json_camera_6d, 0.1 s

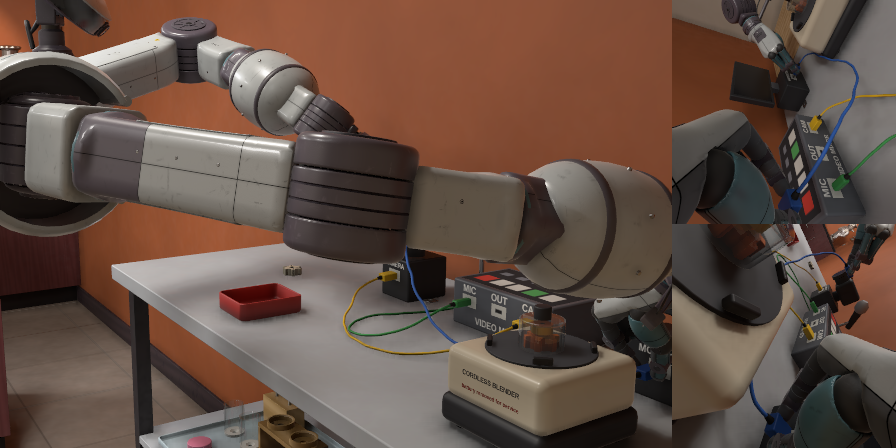R 423 192 1121, 39 81 44, -54 -19 82, 7, tips 21 39 153, 24 76 155, 9 56 78. L 156 3 1450, 50 68 54, -68 -9 73, 7, tips 22 -39 153, 24 -77 154, 9 -56 78. Base. Camera 462, 0 -98 -19
{"right": {"position": [0.423, 0.192, 1.121], "rotation": [-0.751, 0.553, -0.361, -0.536, -0.191, 0.822], "gripper": 0.007, "thumb": [0.021, 0.039, 0.153], "index": [0.024, 0.076, 0.155], "middle": [0.009, 0.056, 0.078]}, "left": {"position": [0.156, 0.003, 1.450], "rotation": [-0.539, 0.731, -0.418, -0.680, -0.086, 0.728], "gripper": 0.007, "thumb": [0.022, -0.039, 0.153], "index": [0.024, -0.077, 0.154], "middle": [0.009, -0.056, 0.078]}, "base": [0.000, 0.000, 0.000]}

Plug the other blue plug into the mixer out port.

{"right": {"position": [0.427, 0.191, 1.124], "rotation": [-0.751, 0.552, -0.362, -0.536, -0.189, 0.823], "gripper": 0.000, "thumb": [0.022, 0.048, 0.151], "index": [0.025, 0.067, 0.153], "middle": [0.009, 0.056, 0.078]}, "left": {"position": [0.156, 0.003, 1.450], "rotation": [-0.540, 0.731, -0.418, -0.680, -0.086, 0.728], "gripper": 0.000, "thumb": [0.022, -0.045, 0.152], "index": [0.025, -0.070, 0.153], "middle": [0.009, -0.056, 0.078]}, "base": [0.000, 0.000, 0.000]}
